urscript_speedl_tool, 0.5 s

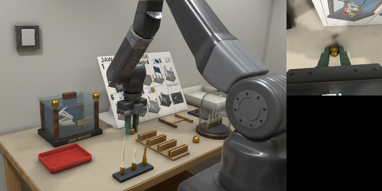R -27 423 998, 0 100 0, 72 0 69, 24. Base. Camera 436, 1 27 96, 100 -4 0

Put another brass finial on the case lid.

speedl(in_tool([0.001, 0.000, -0.032, 0.00, 0.00, 0.00]), a=5)
rq_move(218)
set_base([0.000, 0.000, 0.000])
